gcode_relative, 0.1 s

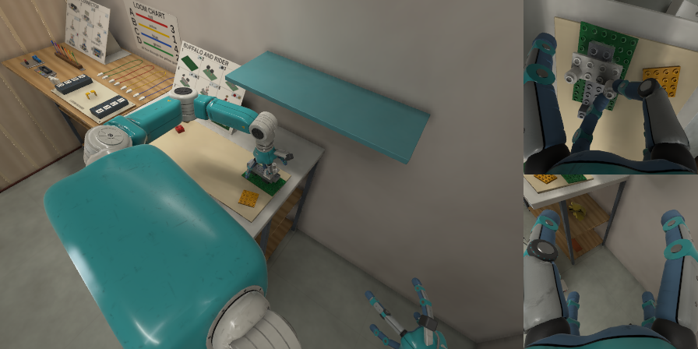R 302 -428 229, 57 65 -50, 50 -76 -42, 126, tips 0 -73 123, 72 0 123, 0 72 123, -72 0 123. L 463 105 109, 12 -5 -99, -41 -91 0, 10, tips 0 12 122, 75 0 122, 0 -12 122, -76 0 121. Base. Camera -31 -290 827, 49 41 -76, 70 -71 7

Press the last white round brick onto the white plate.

T2 G91 G1 X0.1 Y0.2 Z-1.7 A0.0 B0.0 C0.0 S0.0
